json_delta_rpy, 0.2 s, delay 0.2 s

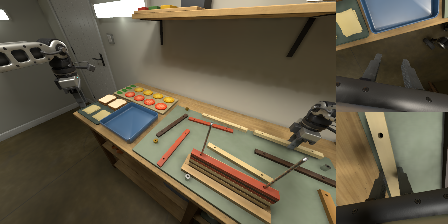R 462 -600 42, 0 0 -100, -83 56 0, 23. L 550 381 230, 0 0 -100, -87 -49 0, 43. Base. Head 0 38. Camera 127 0 502, 79 0 -61, 0 -100 0

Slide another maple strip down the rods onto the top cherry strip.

{"right": {"position": {"x": -3.7, "y": 21.1, "z": 22.5}, "rotation": {"roll": -0.1, "pitch": 0.0, "yaw": 2.1}, "grip": 0.00}}
